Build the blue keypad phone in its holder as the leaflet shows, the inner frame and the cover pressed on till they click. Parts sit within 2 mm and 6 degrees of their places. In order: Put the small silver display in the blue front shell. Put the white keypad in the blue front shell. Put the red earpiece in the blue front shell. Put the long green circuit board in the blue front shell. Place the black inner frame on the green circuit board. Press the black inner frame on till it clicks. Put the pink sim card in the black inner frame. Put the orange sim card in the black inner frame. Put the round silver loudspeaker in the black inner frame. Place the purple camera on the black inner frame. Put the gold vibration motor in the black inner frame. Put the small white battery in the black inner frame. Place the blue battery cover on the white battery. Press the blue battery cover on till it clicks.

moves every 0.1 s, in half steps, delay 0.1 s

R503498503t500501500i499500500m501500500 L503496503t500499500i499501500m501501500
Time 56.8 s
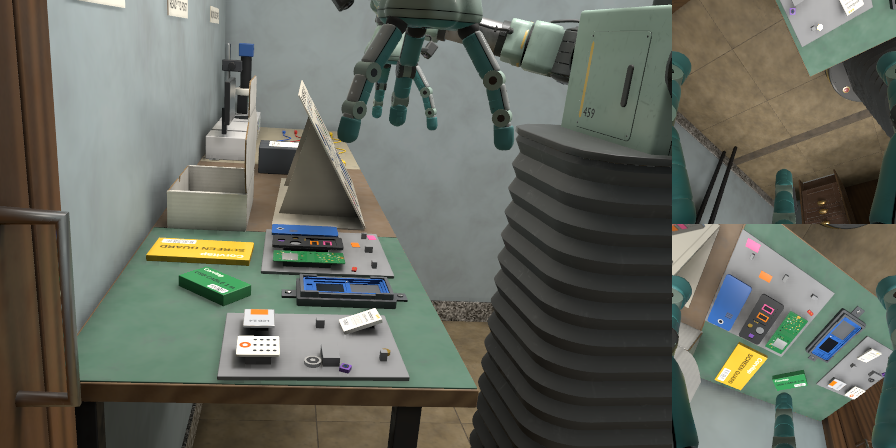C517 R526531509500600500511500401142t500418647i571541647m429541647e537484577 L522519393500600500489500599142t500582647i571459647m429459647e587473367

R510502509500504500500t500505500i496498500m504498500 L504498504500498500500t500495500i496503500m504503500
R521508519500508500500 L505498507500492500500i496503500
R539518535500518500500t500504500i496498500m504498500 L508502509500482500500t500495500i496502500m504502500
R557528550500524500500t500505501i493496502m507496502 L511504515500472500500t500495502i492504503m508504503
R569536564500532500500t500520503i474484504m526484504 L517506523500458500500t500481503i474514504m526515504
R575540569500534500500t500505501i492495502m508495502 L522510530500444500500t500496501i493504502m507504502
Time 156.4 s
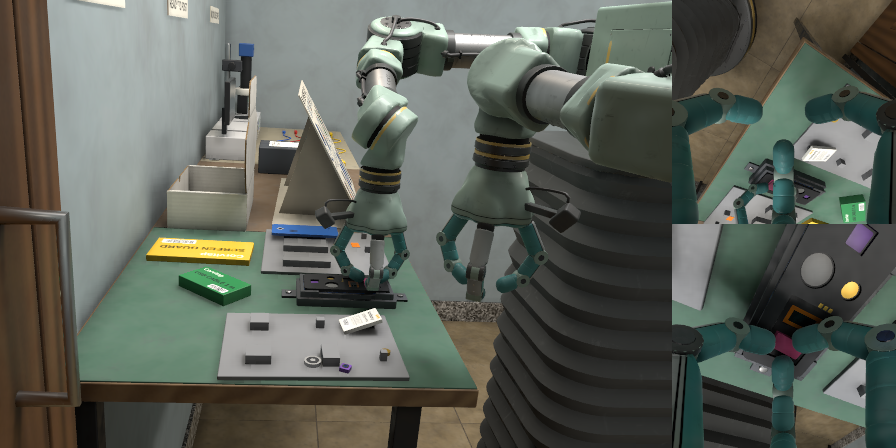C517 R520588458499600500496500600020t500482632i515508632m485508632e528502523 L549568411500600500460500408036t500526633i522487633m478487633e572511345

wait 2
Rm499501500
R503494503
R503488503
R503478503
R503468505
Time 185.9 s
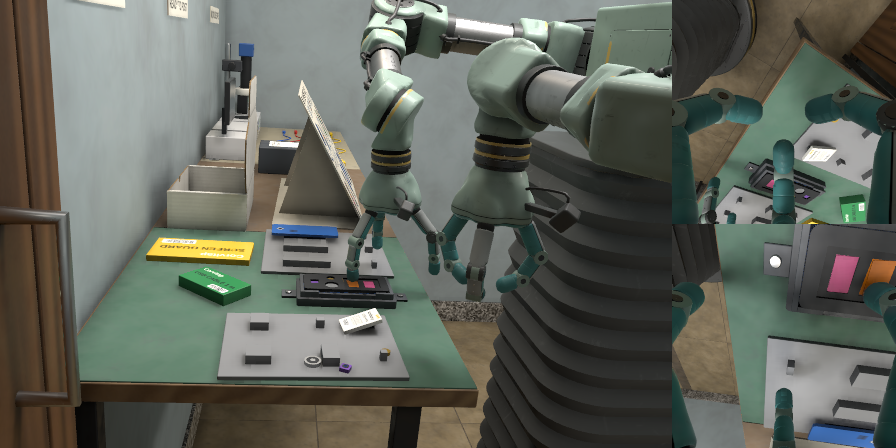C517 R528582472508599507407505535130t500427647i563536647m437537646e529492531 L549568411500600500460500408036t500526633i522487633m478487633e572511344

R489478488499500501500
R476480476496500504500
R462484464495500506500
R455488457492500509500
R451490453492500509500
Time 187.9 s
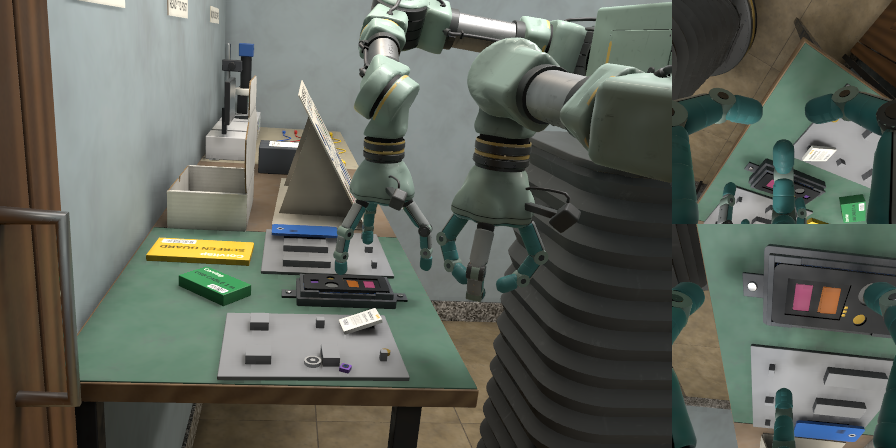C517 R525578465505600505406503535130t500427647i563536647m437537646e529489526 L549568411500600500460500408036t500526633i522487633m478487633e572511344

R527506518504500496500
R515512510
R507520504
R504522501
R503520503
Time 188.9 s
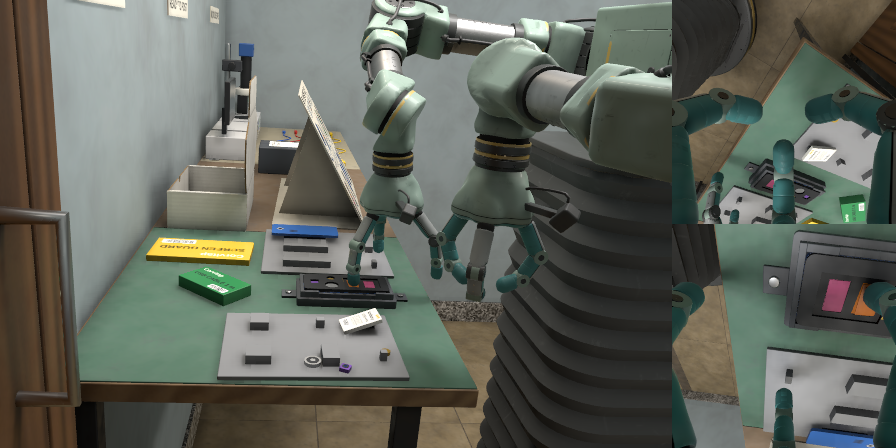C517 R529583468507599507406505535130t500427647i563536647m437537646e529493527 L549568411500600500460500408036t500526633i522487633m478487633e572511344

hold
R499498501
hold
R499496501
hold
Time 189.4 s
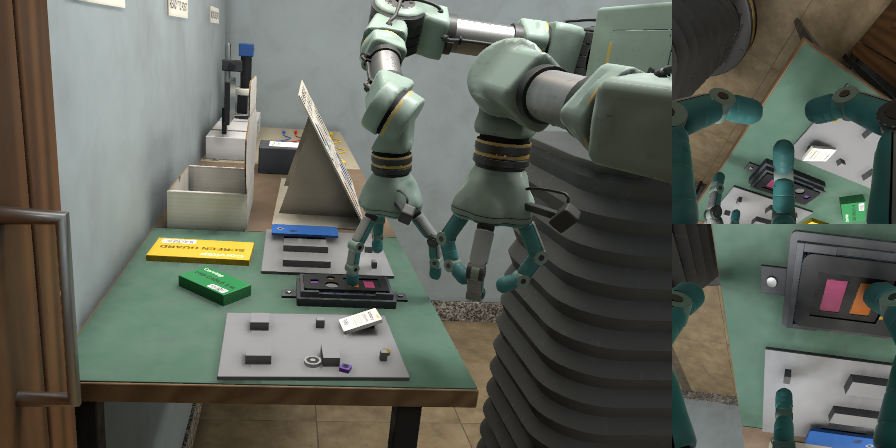C517 R528583468508599507407505535130t500427647i563536647m437537646e529493527 L549568411500600500460500408036t500526633i522487633m478487633e572511344

R500496503
hold
R500498503
hold
R500498503
R500498503
hold
R500498503
hold
R501494501
R501490501
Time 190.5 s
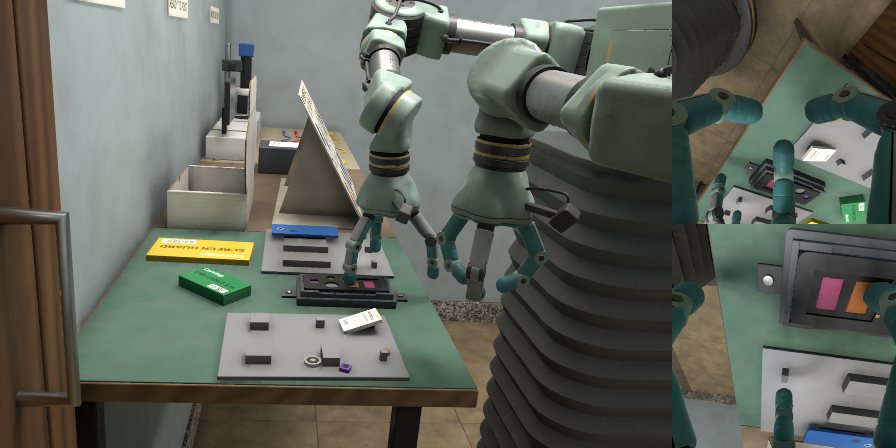C517 R527583468508599507407505535130t500427647i563536647m437537646e529493527 L549568411500600500460500408036t500526633i522487633m478487633e572511344

R500482500
R497478497
R484476488497500503500
R467478476495500506500
R453482466492500509500
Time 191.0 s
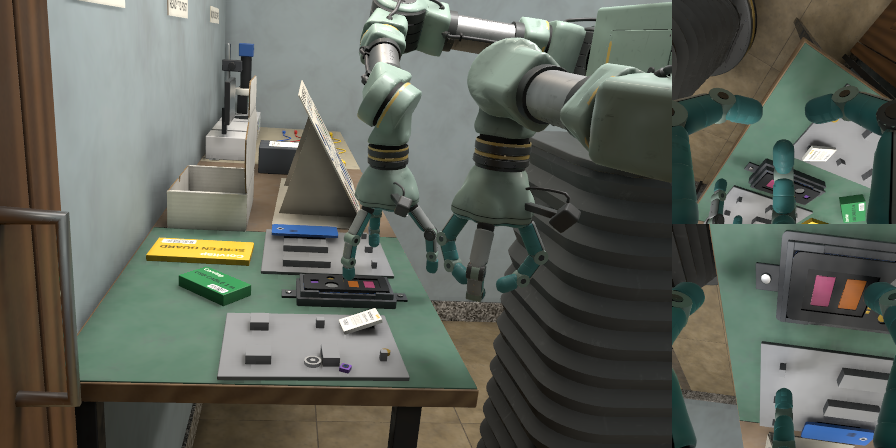C517 R525579466506600506406504535130t500427647i563536647m437537646e529490526 L549568411500600500460500408036t500526633i522487633m478487633e572511344

R445486459491500510500
R448490462491500510500
R457492467492500509500
R472494480
hold
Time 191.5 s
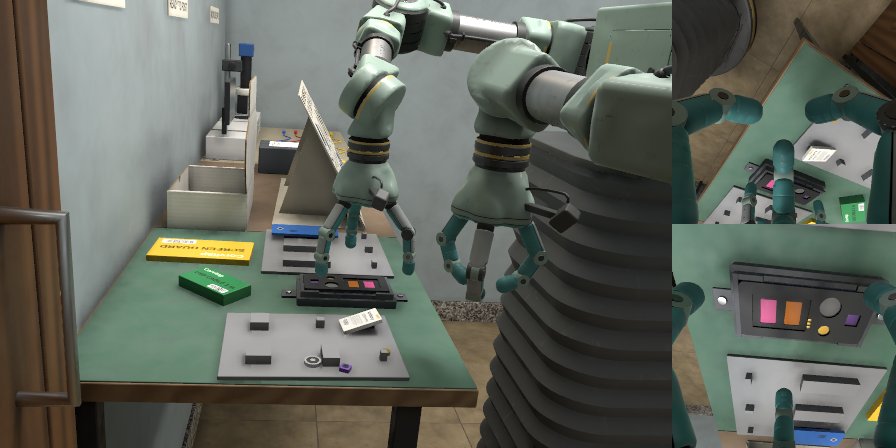C517 R515577459501600501406500535130t500427647i563536647m437537646e529491522 L549568410500600500460500408036t500526633i522487633m478487633e572511344

hold
R501496501499500501500
hold
hold
hold
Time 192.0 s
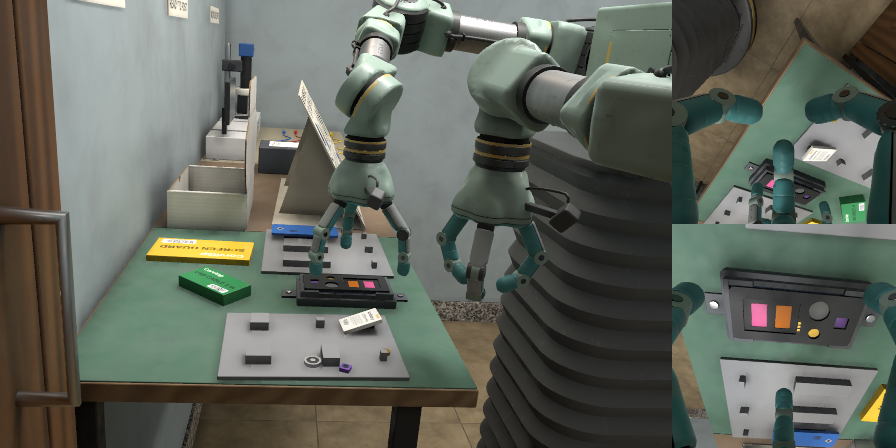C517 R514577458500600500406500535130t500427647i563536647m437537646e529491522 L549568411500600500460500408036t500526633i522487633m478487633e572511345

R509496514t500509500i493496500m508495500 L489502501
R516494527t500513500i490494500m511494500 L472508499503500500500
R530488556500502500500i490494500m511494500 L440518495505500497500
R542482583500504500500t500506500i490494500m511494500 L414528491510500495500
R554478604500506500500t500503500i490494500m511494500 L393534488514500494500
R562476620500506500500t500503500i490494500m511494500 L382538489515500495500
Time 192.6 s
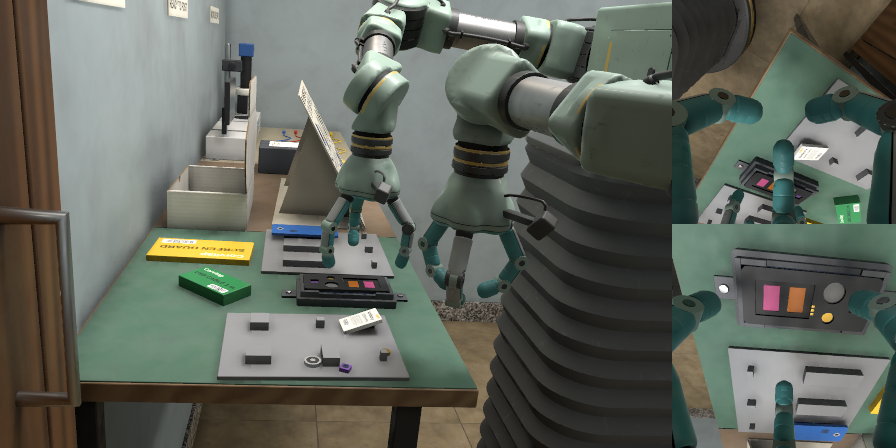C517 R519576466499600500407500536102t500440647i551529647m450529646e530488533 L539571409502600504460504408036t500526633i522487633m478487633e571513346

R565474625500508500500t500506500i491495500m505497500 L377540487515500495500
R568474628t500508500i496498500m504497500 L376540486515500495500
R567474626500508500500t500509500i496498500m503498500 L379540486515500495500
R568474625501506499500t500509500 L384538486514498496500
R564476621501506499500t500508499i484491497m515491498 L407530490511498497500
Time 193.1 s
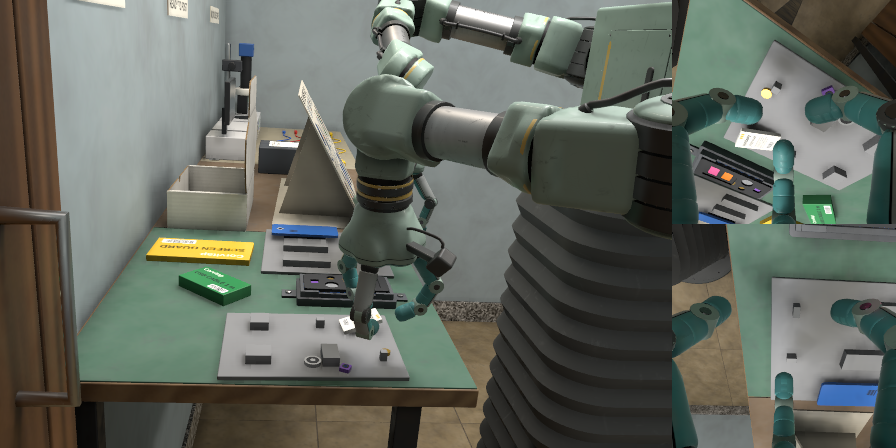C517 R531571491499600499409499540081t500450647i541524647m459524646e537482558 L515579407507599515460516410036t500526633i522487633m478487633e563517354

R560476610501506499500t500502500i499499500m501500500 L433522491
R549482589t500501500 L463510497504500501500
R536486562t500499500i507504501m494504501 L486504498501500501500
R520492534
R511494515 L501498499
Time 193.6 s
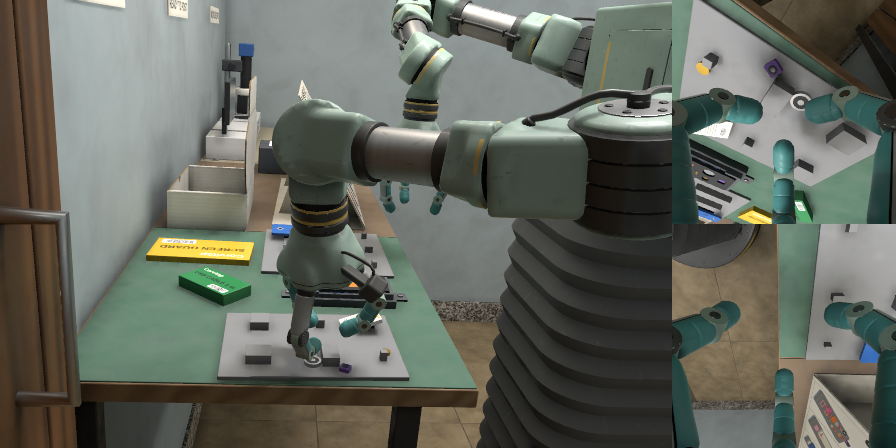C517 R541567510499600500410500543075t500454647i539523647m461523647e546480575 L504583406508598519461521410036t500526633i522487633m478487633e559519358

hold
hold
hold
hold
R503498500 L503504503
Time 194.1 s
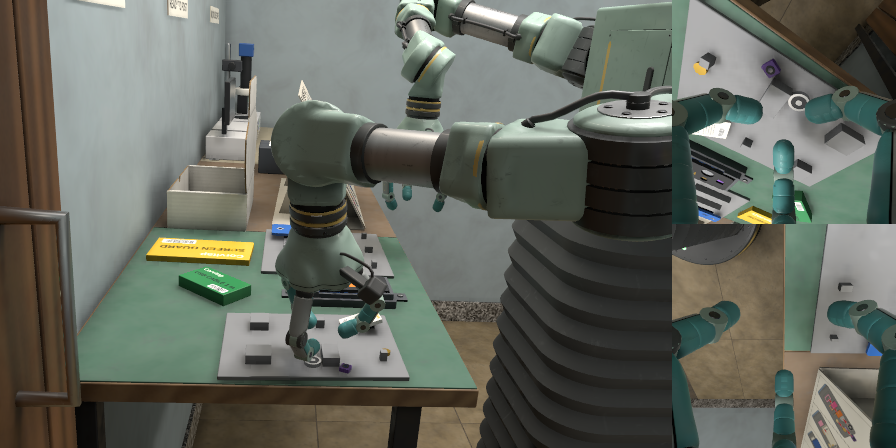C517 R542567511500600500410500543076t500454646i540523647m461523647e547480575 L503583406508598519461521410036t500526633i522487633m478487633e559519358

L503510505
L505520507
L506524508
L506526508
L506526505
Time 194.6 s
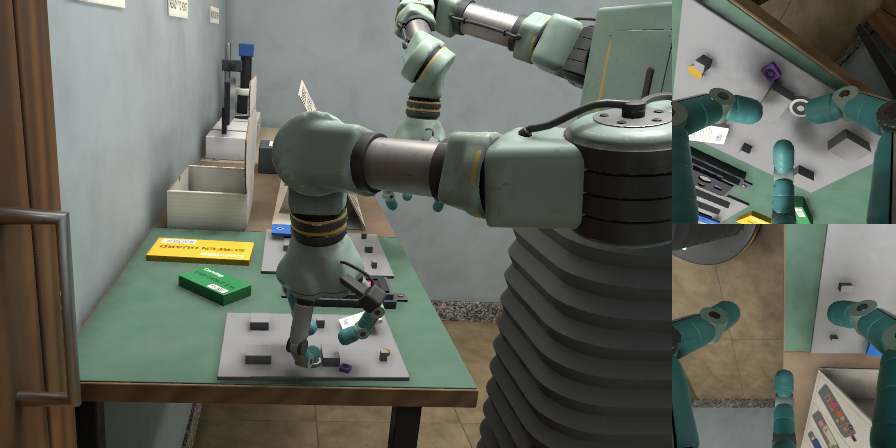C517 R541567511500600500410500543076t500454646i540523647m461523647e547480575 L504587407508598519461521410036t500526633i522487633m478487633e559521359

L504520504
L501514501
L502506504
L502502507
L501500514
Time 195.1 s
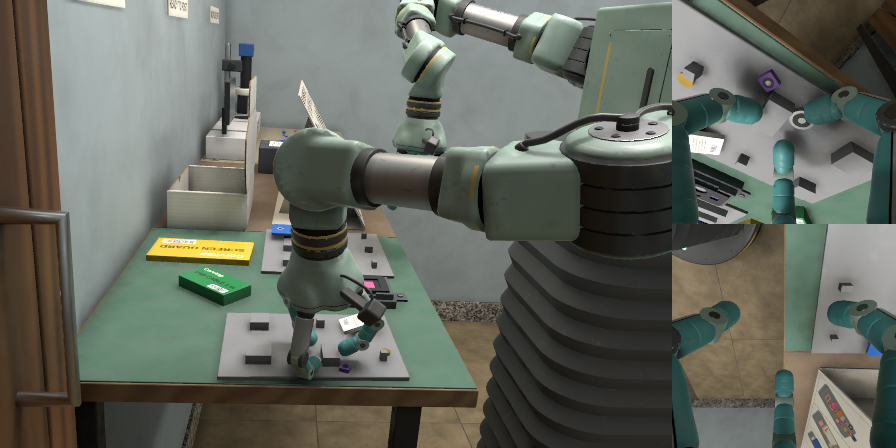C517 R542567511500600500410500543076t500454646i540523647m461523647e547480575 L504590408508598519461521410035t500525632i522487633m478487633e559523360

L501500520
L500500524
L500500527
L499500528t500502502
L500500530
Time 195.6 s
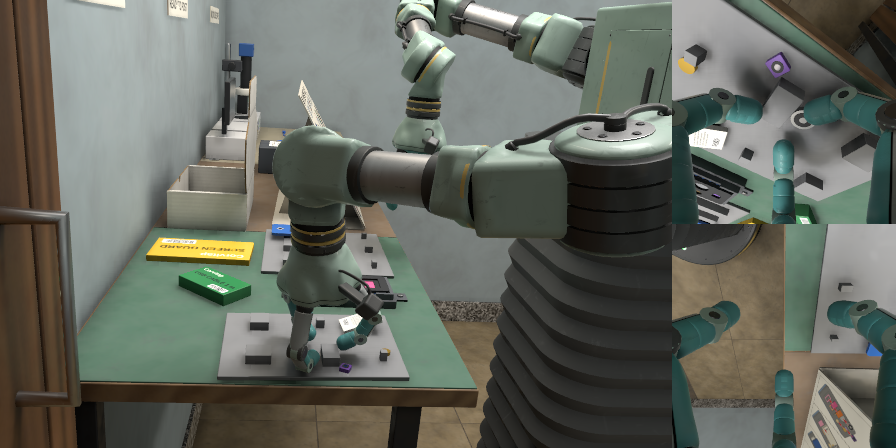C517 R542567511500600500410500543076t500454646i540523647m461523647e547480575 L503590412508598519461520410035t500525632i522487633m478487633e558523362

L502500528
L500502527
L501502523t500502502
hold
L503500508
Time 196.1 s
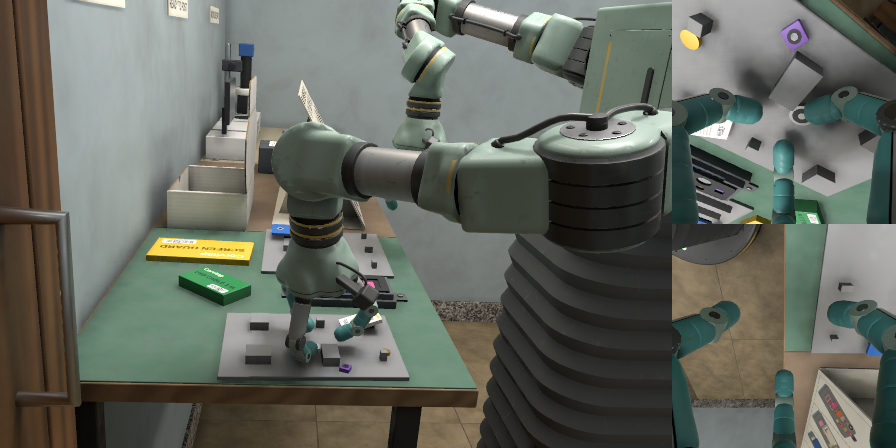C517 R542567511500600500410500543076t500454646i540523647m461523647e547480575 L503590416508598519461520410035t500525632i522487633m478487633e556524365

L504496501t500503502
L504490498
L504484498t500498501i496502500m504502500
L501474499497496500500t500495500i496503500m504503500
L499468499494492500500t500494499i496503500m504503500
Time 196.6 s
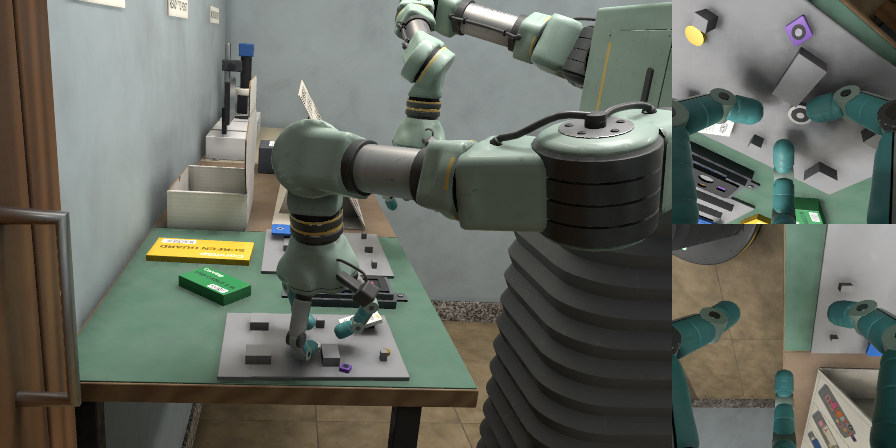C517 R541567511500600500410500543076t500454646i540523647m461523647e547480575 L503589416508598519461520410031t500525633i520488633m480488633e556523365

L494466498483480504500t500497498i496503498m504503498
L491470495475468507500t500491494i487507491m513507491
L487480494469462510500t500500499i497502498m503502498
L487488494472462510500t500494497i491505495m509505495
L491494495481474507500t500503503i507496505m493496505
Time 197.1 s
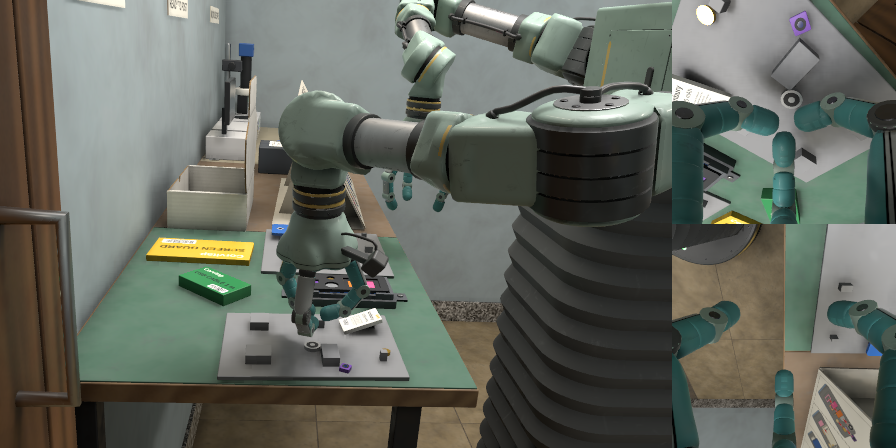C517 R542567511500600500410500543076t500454646i540523647m461523647e547480575 L500584415502600505479505402014t500519630i512493628m488493628e553518366

hold
L501496499496494502500
Li503498502
L503498500
hold
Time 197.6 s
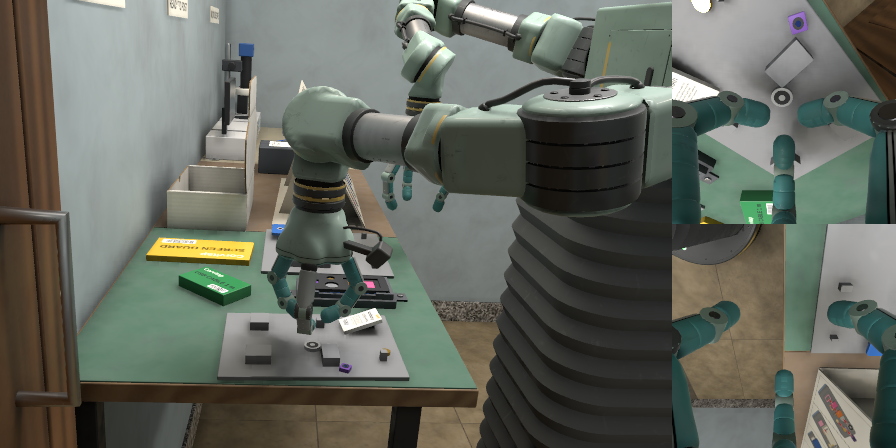C517 R542567511500600500410500543076t500454646i540523647m461523647e547480575 L500584414500600500486500401025t500520632i518490633m482490633e552518367

hold
hold
L503498500
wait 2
L504506498
L504514498
L506524500
L506528500
L507530501
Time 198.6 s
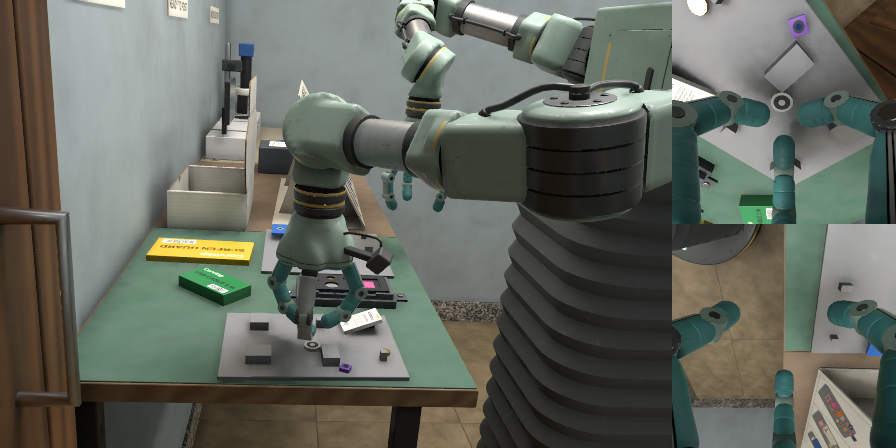C517 R542567511500600500410500543076t500454646i540523647m461523647e547480575 L500586414500600500486500401025t500520632i518490633m482490633e553520368

L506528500
L504522501
L503514500
hold
L503502500
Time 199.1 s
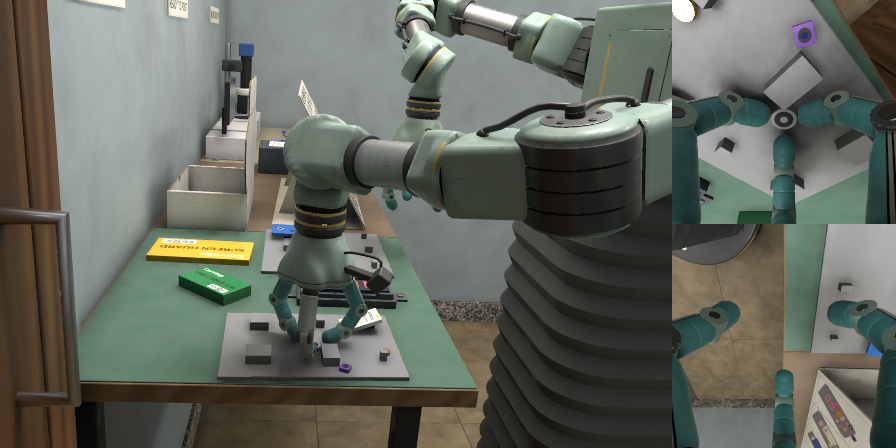C517 R542567511500600500410500543076t500454646i540523647m461523647e547480575 L500591414500600500485500401025t500520632i518490633m482490633e553523368

hold
Lt500495500i496502500m504502500
Lt500494500i496503500
Li496503500m504503500
Lt500496500i495503500m504503500
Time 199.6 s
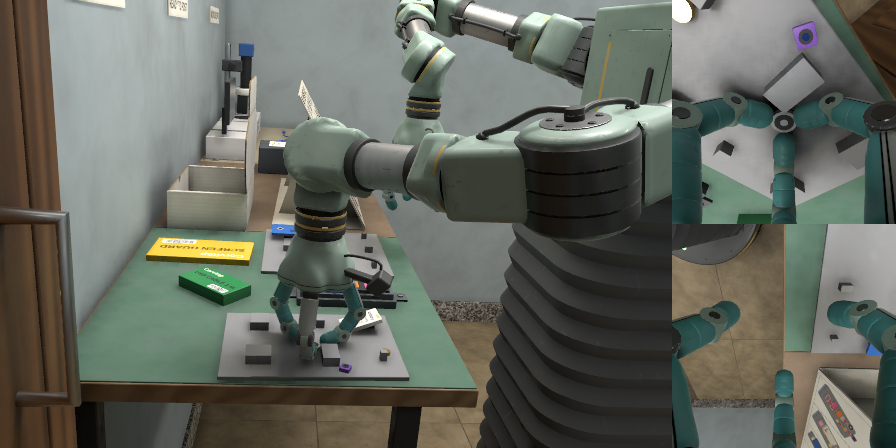C517 R542567511500600500410500543076t500454646i540523647m461523647e547480575 L500592414500600500486500401016t500515632i514492633m485491633e553523368

Lt500501500i499500500m504503500
Lt500500499i498501498m502501498
Lt500499498i497502497m503501497
Lm502500498
Li498501499m501500499
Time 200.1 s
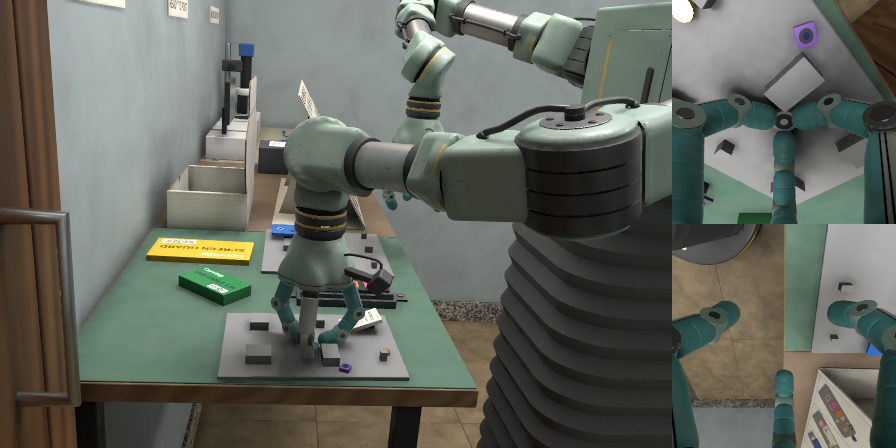C517 R542567511500600500410500543076t500454646i540523647m461523647e547480575 L500592414500600500486500401014t500515632i513492632m487493632e553523368

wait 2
L501492499t500499500i498502499
L501486499
L503472500
L502462504i499501499m501501499
L504456522
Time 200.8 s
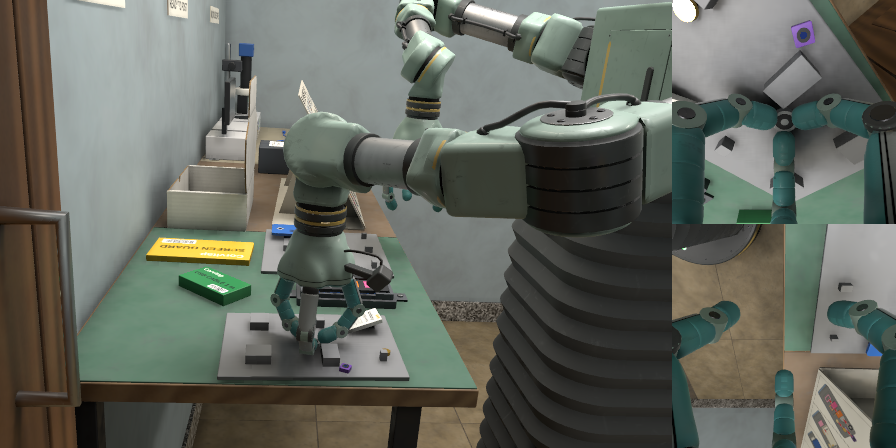C517 R541567511500600500410500543076t500454646i540523647m461523647e547480575 L500589414500600500486500401014t500516632i513493632m487492632e553521368

L505456545
L509464580
L511474608t500498499
L513484630m501501500
L515492637
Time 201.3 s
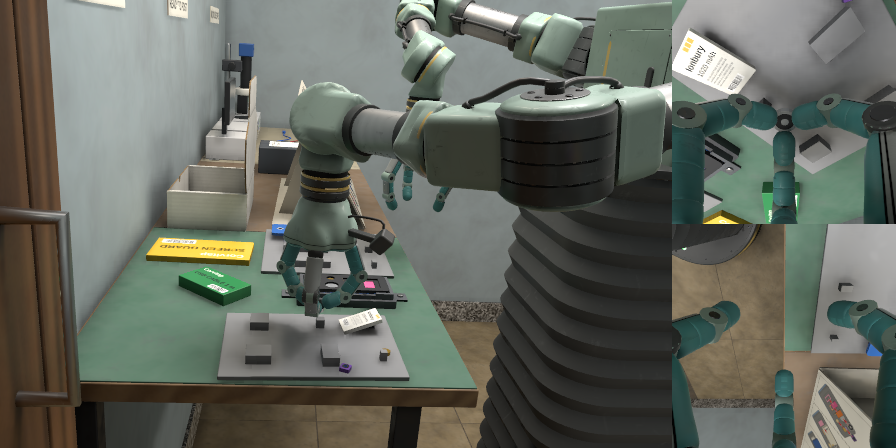C517 R541567511500600500410500543076t500454646i540523647m461523647e547480575 L502583432500600500486500401014t500515632i513493632m486492632e548518376

L515496637
L515498631
L512498610
L510498582
L507496546
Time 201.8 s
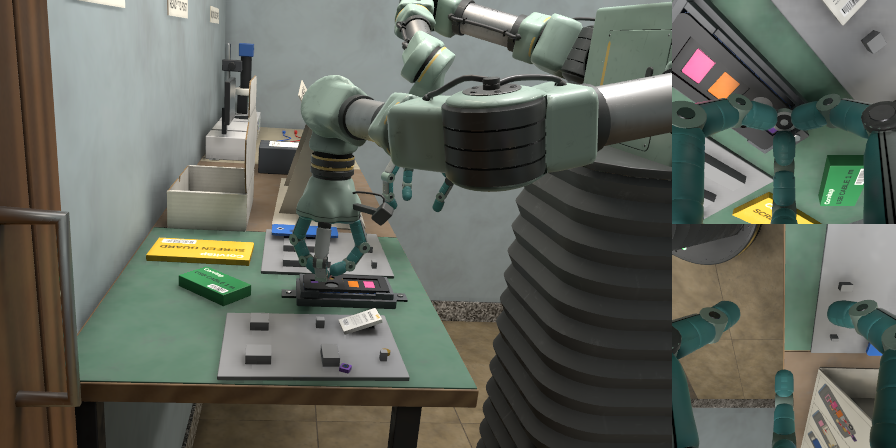C517 R541567511500600500410500543076t500454646i540523647m461523647e547480575 L504582454500600500486500401014t500515632i513493632m486492632e541520394

hold
L503498505
hold
hold
hold
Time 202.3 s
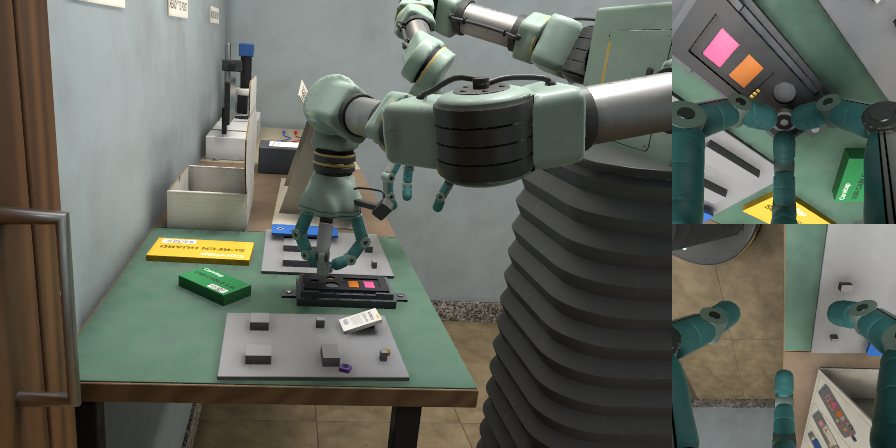C517 R542567511500600500410500543076t500454646i540523647m461523647e547480575 L504583457500600500486500401014t500515632i513493632m486492632e541520397

L505502497
L509506492
L513512488
L515514486t500498498i500501500m501502498
L513514488
L511514491
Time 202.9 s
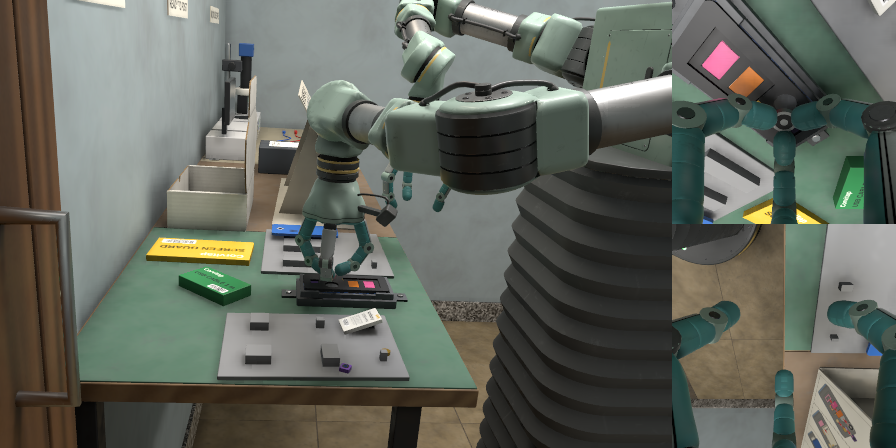C517 R542567511500600500410500543076t500454646i540523647m461523647e547480575 L506585455500600500486500401014t500515631i514493632m486493632e542522394

L507510495
L504508498
L503504500t500499500i497501499m502501500
L503504500
hold
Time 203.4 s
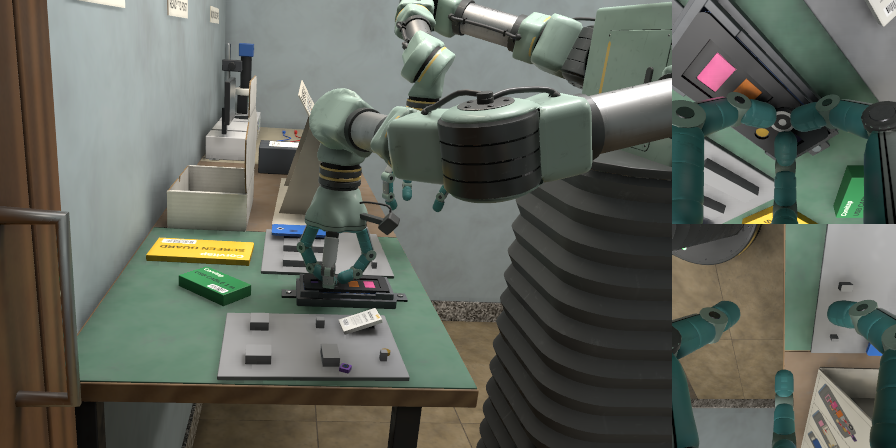C517 R541567511500600500410500543076t500454646i540523647m461523647e547480575 L506587455500600500486500401014t500515632i514493633m486494632e542523394

L503504497
hold
hold
Lt500499499m502500499
hold
hold
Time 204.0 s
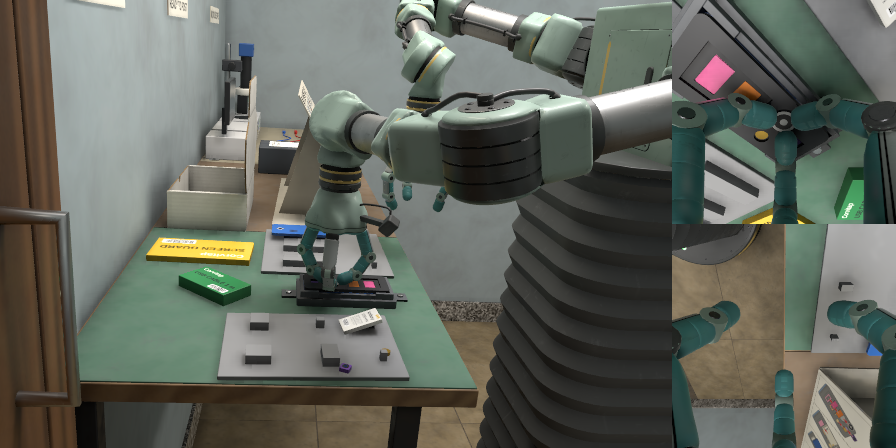C517 R542567511500600500410500543076t500454646i540523647m461523647e547480575 L506588455500600500485500401014t500515632i513493632m486493632e542523394

Li499501499m501500499
Lt500500501i500500501m500501500
Lt500502500i501499500m498500500
Lt500503500i503498500m497499500
Lt500504500i504498500m496498500
L503498500
Li503498501m497498501
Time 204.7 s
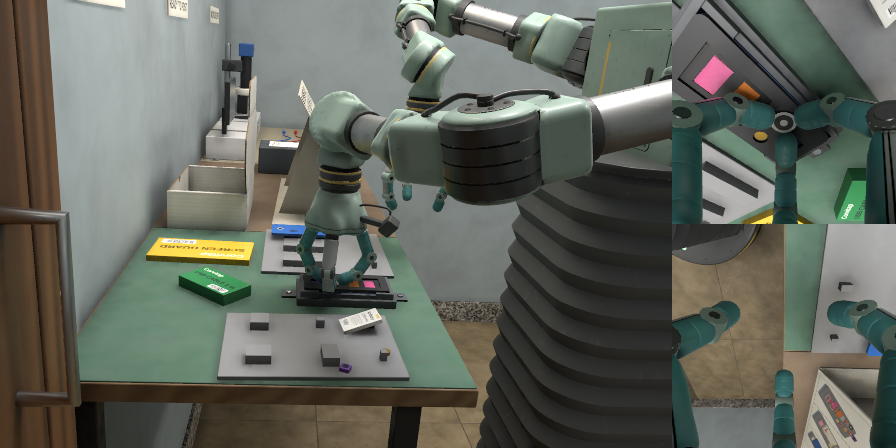C517 R541567511500600500410500543076t500454646i540523647m461523647e547480575 L506588455500600500486500401022t500519632i516491632m483492632e542523394

Li503499501
L503494500i503499501
L503488500i502499501
L501476499m499499501
L501466499i500499500m500499500
L503460497i499500500m501499500
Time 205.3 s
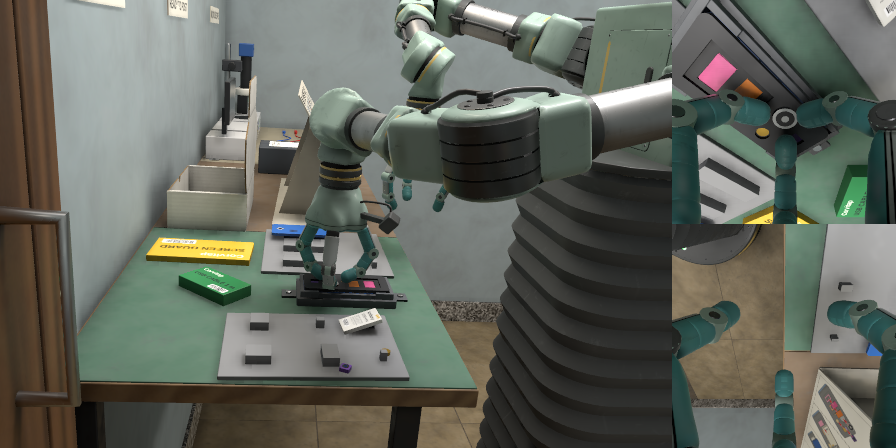C517 R541567511500600500410500543076t500454646i540523647m461523647e547480575 L506585455500600500486500401024t500519632i518490633m482491633e542522394

L503464497
L503472497t500501500i499500500
hold
L503492500
hold
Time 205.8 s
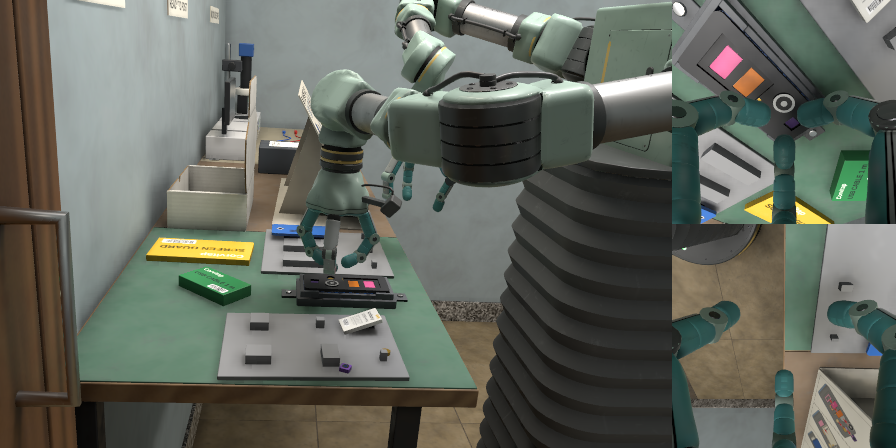C517 R541567511500600500410500543076t500454646i540523647m461523647e547480575 L506581455500600500486500401024t500520632i517490633m482490633e541519393

hold
L503498484500508500500t500498500i497502499m503501499
L505500464500520500500t500493497i491505494m510505494
L507502429500538500500t500497499i496502498m504502498
L511504397500556500500t500492496i490506494m510506494
L512504372500570500500t500502502i504498503m496498503
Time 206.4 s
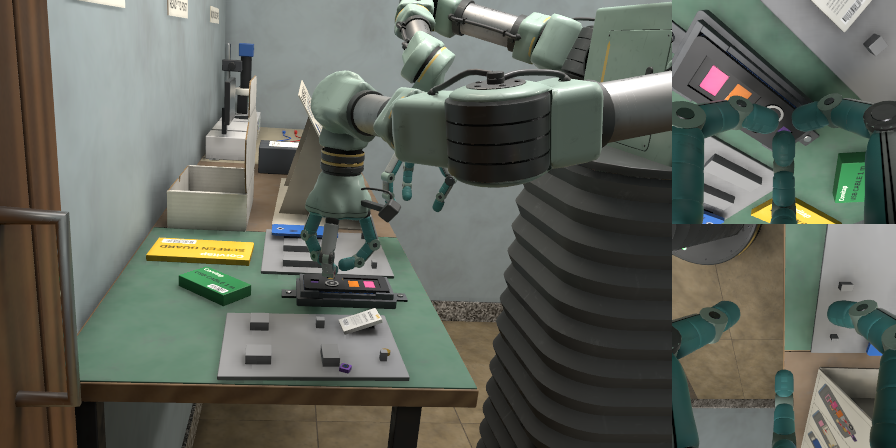C517 R541567511500600500410500543076t500454646i540523647m461523647e547480575 L507581447500600500470500405011t500515630i511494629m489493629e543518386

L514504360500578500500
L514506355500580500500
L514506355500580500500
L514506357500578500500
L513504367499576499500
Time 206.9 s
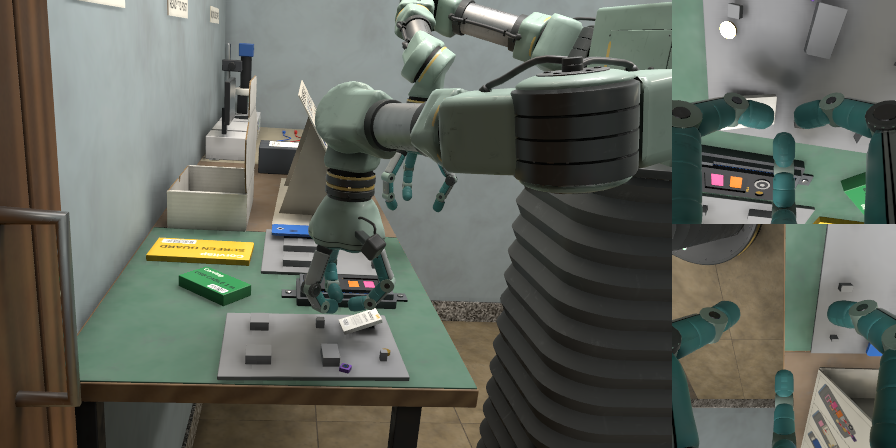C517 R542567511500600500410500543076t500454646i540523647m461523647e547480575 L509583419500600500425500434019t500517632i515491632m485491632e553513364

L512504393499562499500
L508502422500546500500
L506500454500526500500
hold
hold
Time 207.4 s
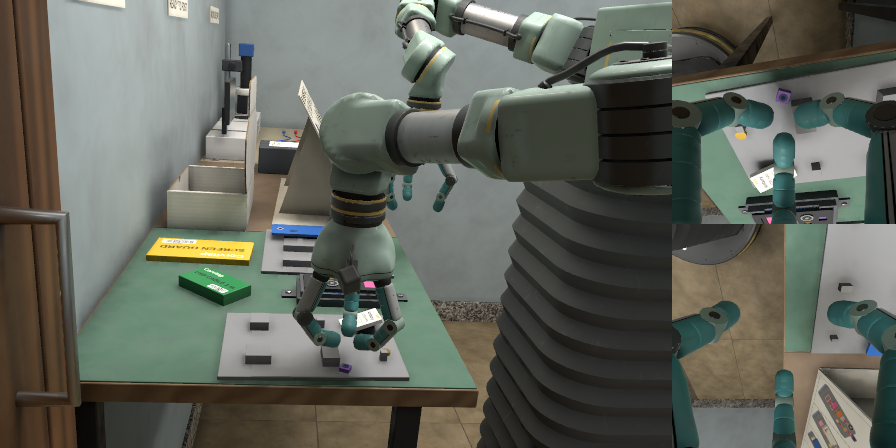C517 R542567511500600500410500543076t500454646i540523647m461523647e547480575 L511584403500600500408500460019t500518633i515491632m485491632e560510355

hold
hold
L503506500
L504514501
L504524501500502500500
L504528501
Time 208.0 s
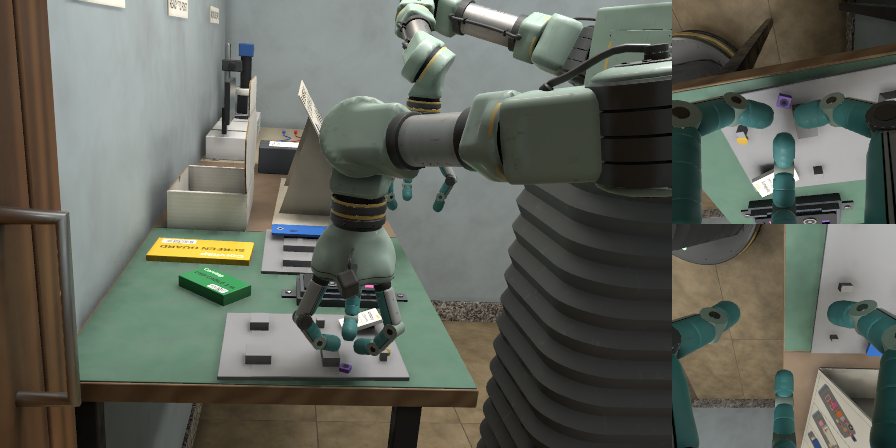C517 R542567511500600500410500543076t500454646i540523647m461523647e547480575 L511586403500600500408500460019t500518633i515491632m485491632e561511355

L504530501
L504528501
L503522500
L503514500
hold
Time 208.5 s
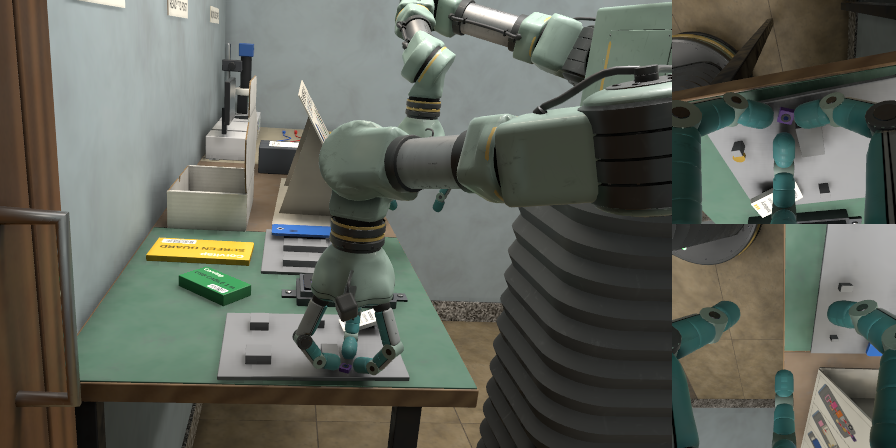C517 R542567511500600500410500543076t500454646i540523647m461523647e547480575 L511591403500600500408500461019t500518633i515491632m485491632e561514356

L503502500
hold
hold
hold
Lt500495500i497502500m503502500
Li496502500m504502500
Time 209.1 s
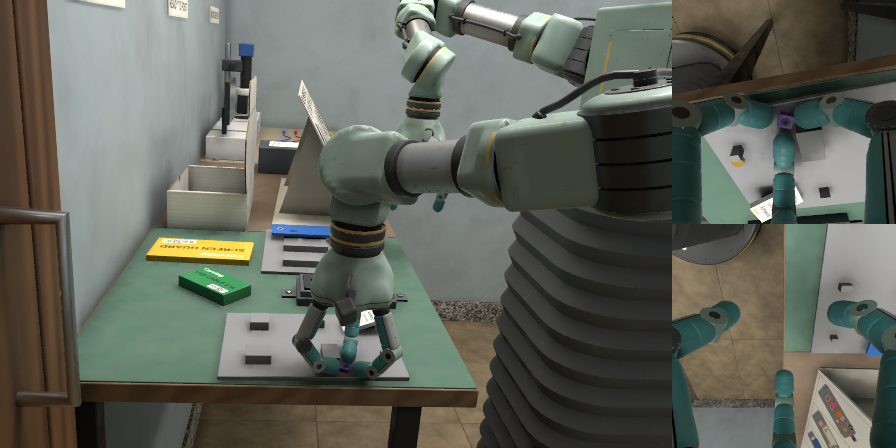C517 R542567511500600500410500543076t500454646i540523647m461523647e547480575 L511592403500600500408500461018t500517633i515491632m485491632e561515356

Lt500495500
Lt500496500i496502500m504502500
Lt500496500i496502500m504502500
Lt500501500i498501500m500500501
Lt500499498i498501498m502502498
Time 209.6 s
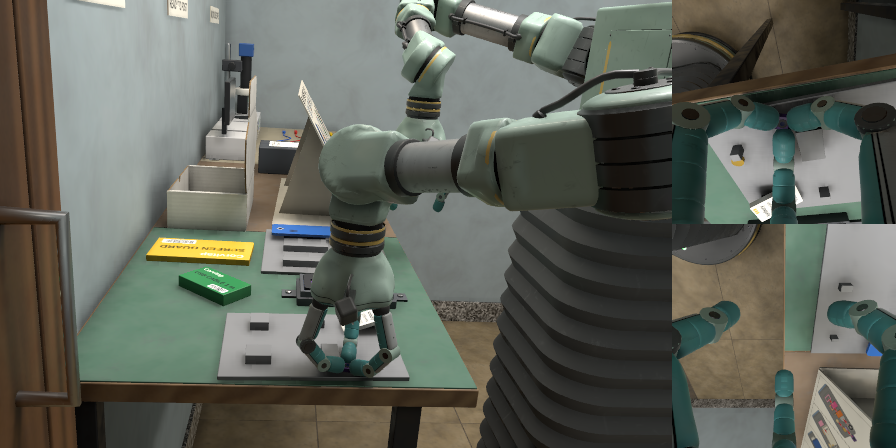C517 R542567511500600500410500543076t500454646i540523647m461523647e547480575 L511591403500600500408500461009t500512633i511493633m489493633e561515356

Lm503502497
Lt500497499i497502498
hold
Lm503502499
hold
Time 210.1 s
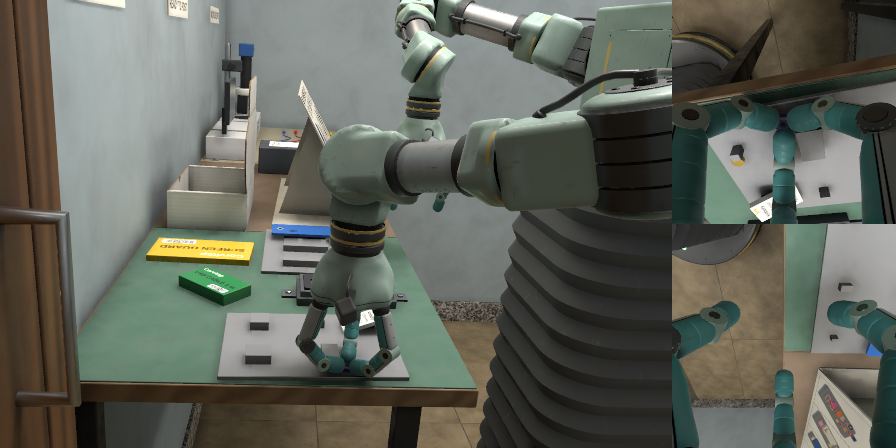C517 R542567511500600500410500543076t500454646i540523647m461523647e547480575 L511591403500600500408500461009t500512633i511493633m489494633e561515356

hold
L503492500
L503484500
L501472501
L502462504500502500500
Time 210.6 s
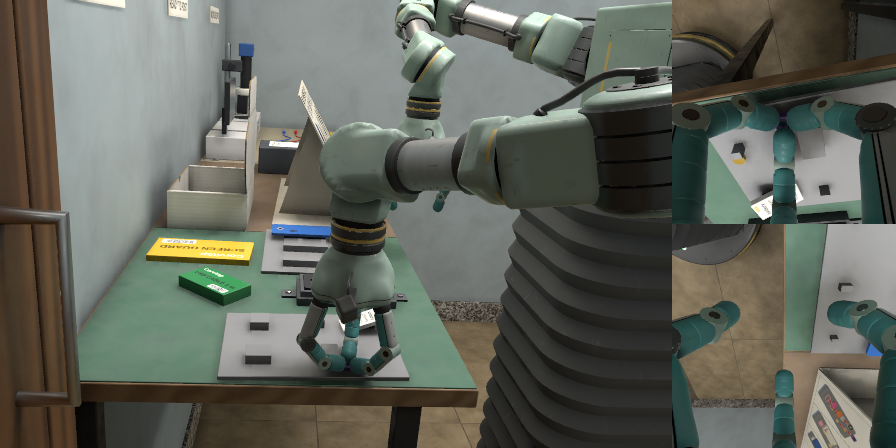C517 R541567511500600500410500543076t500454646i540523647m461523647e547480575 L511590403500600500408500461009t500511633i511493633m489494633e561514355

L498456520500512500500
L494458543500524500500
L486466579500546500500
L478474609500564500500
L475484633500578500500
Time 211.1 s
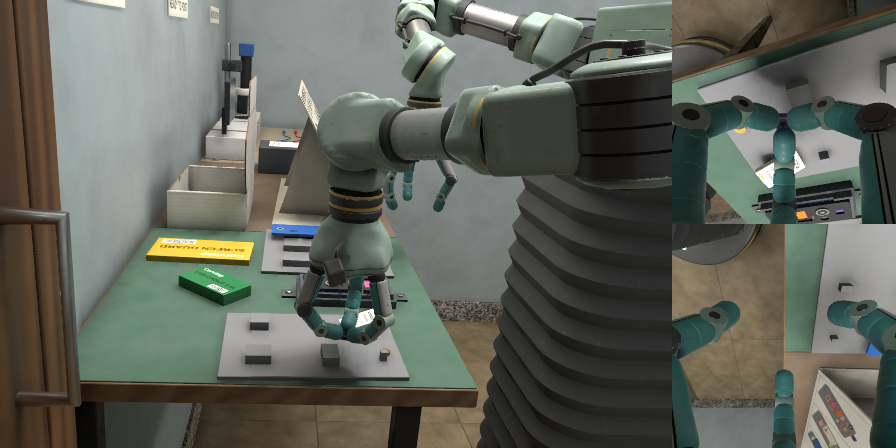C517 R542567511500600500410500543076t500454646i540523647m461523647e547480575 L508583415501600500401500485009t500511633i511493633m489494633e555509361

L472490646500584500500
L472496649500588500500
L472498649501588501500
L473496645501586501500m503501498
L475498636501582501500
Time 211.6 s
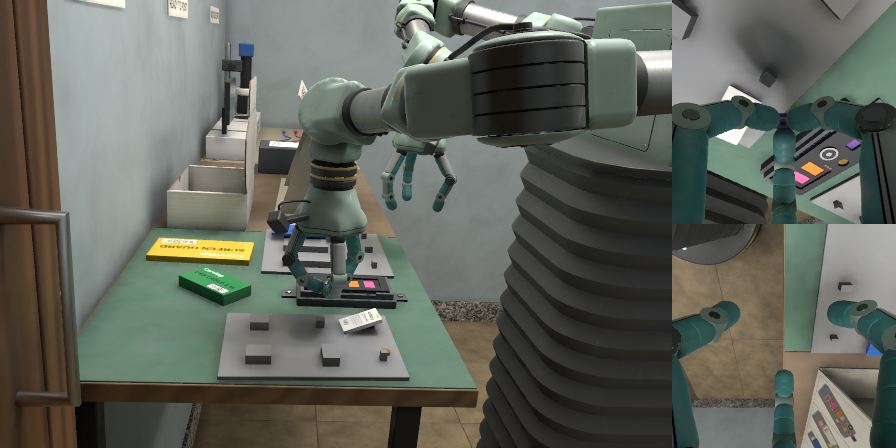C517 R541567511500600500410500543076t500454646i540523647m461523647e547480575 L503582441501600500407501538009t500511633i511493633m489494633e542507385

L482498610501566501500
L488498580501548501500
L493496544501528501500
hold
hold
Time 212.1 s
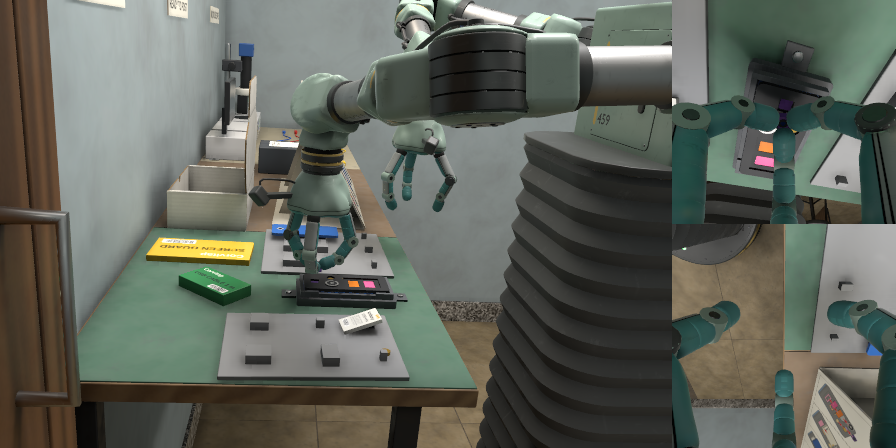C517 R541567511500600500410500543076t500454646i540523647m461523647e547480575 L500582458500600500425500566009t500511633i511493633m489494633e538506400

hold
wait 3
L504498498
L503502497
L503508497
L500514497500498500500
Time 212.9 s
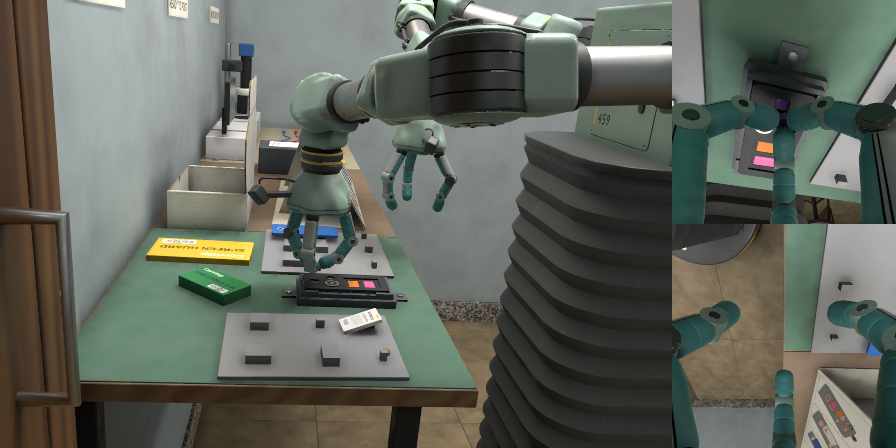C517 R542567511500600500410500543076t500454646i540523647m461523647e547480575 L500583458500600500425500566009t500511633i511493633m489494633e538507400

L500518497
L500518497
L501516499
L501510499
L503506500
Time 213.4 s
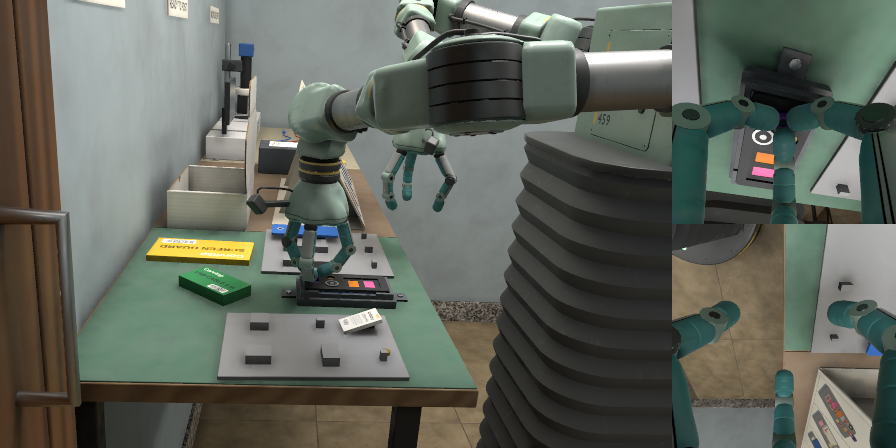C517 R541567511500600500410500543076t500454646i540523647m461523647e547480575 L499586457500600500424500566009t500511633i511493633m489494633e538509401

L501504499
Lt500497498i498503498m504500498
L504504498
hold
hold
